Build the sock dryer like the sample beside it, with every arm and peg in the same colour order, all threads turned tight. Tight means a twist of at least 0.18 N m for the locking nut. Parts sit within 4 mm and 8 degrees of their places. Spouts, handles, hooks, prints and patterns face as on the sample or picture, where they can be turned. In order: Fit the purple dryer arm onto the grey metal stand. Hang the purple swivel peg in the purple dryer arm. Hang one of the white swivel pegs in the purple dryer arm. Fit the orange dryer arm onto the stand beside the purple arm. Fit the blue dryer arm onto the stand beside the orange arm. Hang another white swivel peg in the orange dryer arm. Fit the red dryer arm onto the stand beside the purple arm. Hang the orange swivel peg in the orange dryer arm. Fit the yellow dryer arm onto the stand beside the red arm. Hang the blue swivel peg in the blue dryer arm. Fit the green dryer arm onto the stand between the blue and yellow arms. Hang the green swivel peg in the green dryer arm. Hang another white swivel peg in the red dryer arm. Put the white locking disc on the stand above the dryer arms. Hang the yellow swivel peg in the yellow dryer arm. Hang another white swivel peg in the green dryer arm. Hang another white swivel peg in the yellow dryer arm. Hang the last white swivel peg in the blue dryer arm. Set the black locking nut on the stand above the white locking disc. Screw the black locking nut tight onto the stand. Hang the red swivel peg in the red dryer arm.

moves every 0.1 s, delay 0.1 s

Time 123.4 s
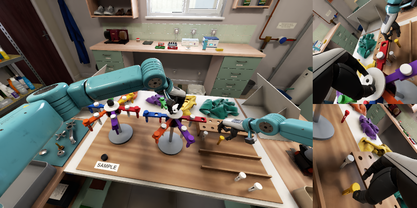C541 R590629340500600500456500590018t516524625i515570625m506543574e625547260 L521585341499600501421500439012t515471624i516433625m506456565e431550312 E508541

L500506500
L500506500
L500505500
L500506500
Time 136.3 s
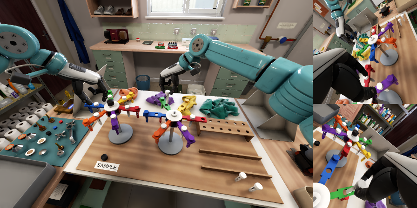C541 R513574361500600498409501540008t515530624i516563625m507544566e575531295 L447562331500600500409500458018t515476624i515430625m506457574e377541277 E508541

hold
hold
R500502501
R500503500499499500500
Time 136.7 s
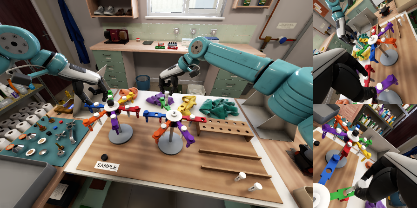C541 R513575361499600499408500540008t515530624i516563625m507544566e575532295 L447563331500600500409500458018t515476624i515430625m506457574e377542277 E508541

R500506500
R500509500
R500514500
R501517500
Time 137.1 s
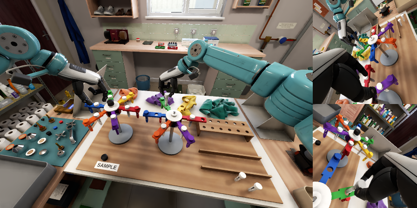C541 R513578361499600498408500539008t515530624i516563625m507544566e575533296 L447563331500600500409500458018t515476624i515430625m506457574e377542277 E508541

R501519500
R500520500
R500516499
R500512499
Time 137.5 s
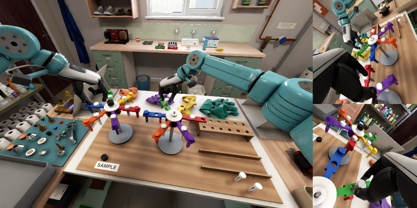C541 R513586361499600498408500539008t515530624i516563625m507544566e575538296 L447563331500600500409500458018t515476624i515430625m506457574e377542277 E508541

R500509500
R500508500
R500507500
R500505500t500504499i500496499m500501499
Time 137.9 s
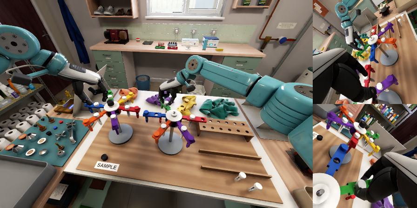C541 R513590361499600498408500539008t515530624i516563625m507544566e576540296 L447563331500600500409500458018t515476624i515430625m506457574e377542277 E508541

Rt500501500i500499500m500500499
Rt500499500i500501500m500499500
R500500500t500499500i500501500m500499501
Rt500498500i500502500
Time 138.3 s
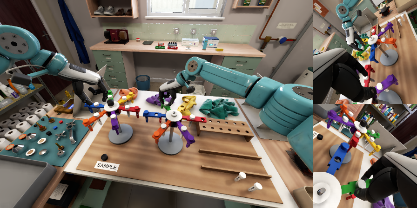C541 R513591361499600498408500539010t515529625i515564626m507543566e576541296 L447563331500600500409500458018t515476624i515430625m506457574e377542277 E508541

Rt500497500i500502500
Rt500495500i500505500m500500501
Rm500500502
Rm500500506
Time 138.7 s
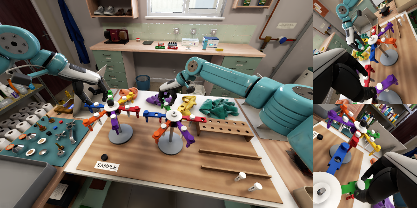C541 R513591361499600498408500539015t515525625i515568626m507543567e576541296 L447563331500600500409500458018t515476624i515430625m506457574e377542277 E508541

hold
R500498500m499501505
R500490500m499500502
R502481499m500500501e503486499
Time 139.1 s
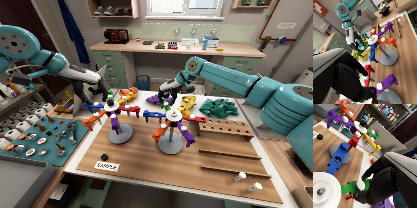C541 R513590361499600498408500539018t515524624i515570626m506543573e576541296 L447563331500600500409500458018t515476624i515430625m506457574e377542277 E508541

R513477491500498500500m500500501
R526477483500496500500
R539483475500495500500
R545490471500494500500
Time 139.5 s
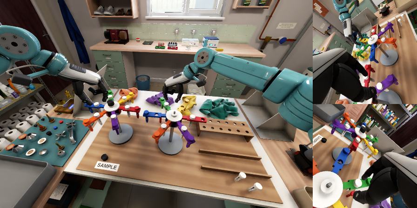C541 R520581356499600499407500536018t515524625i515570626m506543574e583536294 L447563331500600500409500458018t515476624i515430625m506457574e377542277 E508541

R547496468500493500500e549499475
R547500467499493500500e545500473
R546504466499494500500e543504469
R546509466500495500500e540507467
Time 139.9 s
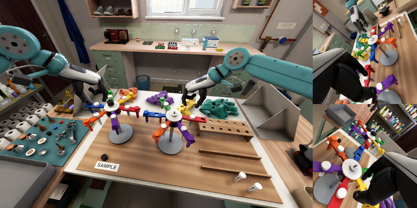C541 R540579343499600499404500527018t515524625i515570626m506543574e604535284 L447563331500600500409500458018t515476624i515430625m506457574e377542277 E508541

R544514465500496500500e536508466
R542519465499497500500
R539523466
R537527467499498499500
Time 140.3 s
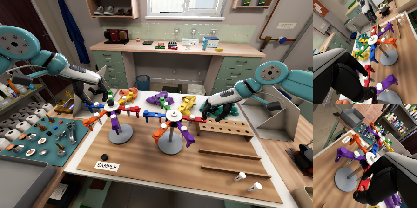C541 R559586328499600499402499522018t515524625i515570626m506543574e620539268 L447563331500600500409500458018t515476624i515430625m506457574e377542277 E508541

R535531467500498499500
R533534468500497500500
R531536468500496500500
R530537469500495500500
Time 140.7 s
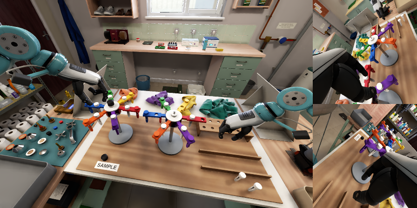C541 R574599314500600500402500519018t515524625i515570626m506543574e629544252 L447563331500600500409500458018t515476624i515430625m506457574e377542277 E508541

R529538470500494500500
R529538470500493500500
R528539471500492499500e504503483
R525538474500492499500
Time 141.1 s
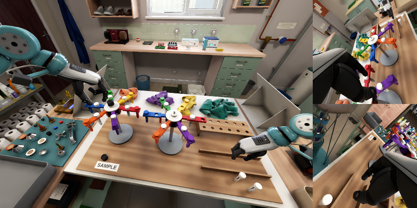C541 R586616301500600500400499510018t515524625i515570626m506543574e633547240 L447563331500600500409500458018t515476624i515430625m506457574e377542277 E508541

R518533482500494500500
R511526489499496500500
R505514496
hold
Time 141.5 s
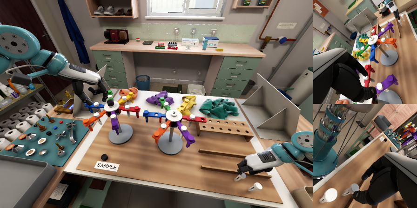C541 R593628294500600500400500501018t515524625i515570626m506543574e634549236 L447563331500600500409500458018t515476624i515430625m506457574e377542277 E508541

R500500500
hold
R500501500
R500506501
R499512501
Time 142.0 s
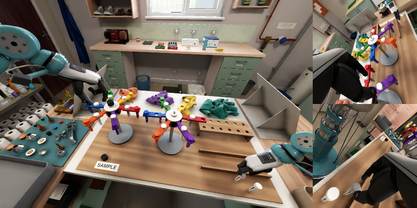C541 R593629294500600500400500501018t515524625i515570626m506543574e634550236 L447563331500600500409500458018t515476624i515430625m506457574e377542277 E508541

R499513500
R500511500
R500507500
R500504500
